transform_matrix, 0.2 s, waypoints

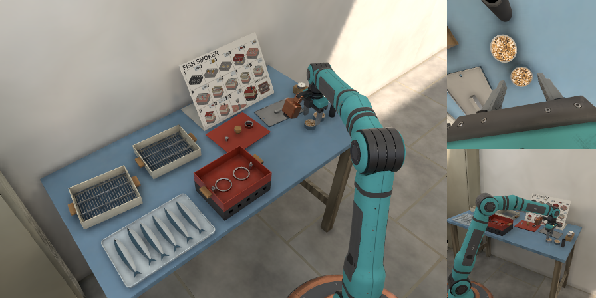R 773 -233 852, 0 0 -100, -99 -14 0, 66. Base. Camera -237 556 1933, 65 -24 -72, -38 -92 -3
matrix: 0.140 -0.990 -0.003 0.773 -0.990 -0.140 0.001 -0.233 -0.001 0.002 -1.000 0.852; gripper: 0.066
base: 0.000 0.000 0.000

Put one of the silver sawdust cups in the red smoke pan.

matrix: 0.140 -0.990 -0.002 0.773 -0.990 -0.140 0.001 -0.231 -0.001 0.002 -1.000 0.852
